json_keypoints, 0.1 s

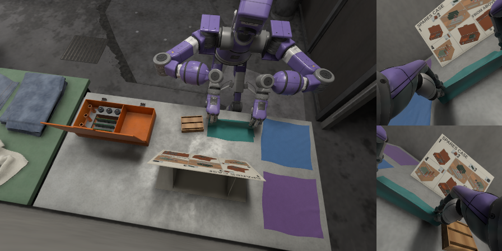R 551 -117 58, 24 0 -97, 97 -1 24, 0, tips 14 39 125, 24 47 125, 5 50 125, -10 43 55. L 552 82 57, 24 -1 -97, -97 1 -24, 0, tips 14 -38 125, 23 -47 125, 6 -48 125, -10 -43 56. Base. Camera 1062 -193 955, -46 -5 -89, -12 99 1
{"right": {"points": [522.8, -117.2, 174.5, 541.6, -117.1, 55.6, 561.0, -117.3, 60.4], "thumb": [14.5, 39.3, 124.9], "index": [24.5, 47.3, 124.8], "middle": [5.4, 49.6, 125.3], "ring": [-9.9, 43.4, 55.4]}, "left": {"points": [523.2, 82.8, 174.0, 541.9, 82.0, 55.0, 561.3, 81.9, 59.7], "thumb": [13.5, -37.6, 124.7], "index": [22.9, -46.7, 124.5], "middle": [6.5, -47.9, 124.9], "ring": [-9.9, -42.9, 55.6]}, "base": [0.0, 0.0, 0.000]}

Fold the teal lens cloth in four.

{"right": {"points": [503.8, -116.9, 159.7, 526.4, -116.9, 41.4, 545.6, -117.1, 46.8], "thumb": [20.0, 74.7, 107.2], "index": [17.7, 31.4, 117.1], "middle": [4.8, 34.0, 115.7], "ring": [-9.9, 43.4, 55.3]}, "left": {"points": [502.9, 82.9, 159.0, 526.0, 82.9, 40.8, 545.2, 82.7, 46.2], "thumb": [19.1, -73.1, 107.2], "index": [18.5, -31.3, 117.0], "middle": [3.6, -32.2, 115.4], "ring": [-9.9, -43.0, 55.5]}, "base": [0.1, -0.3, 0.000]}
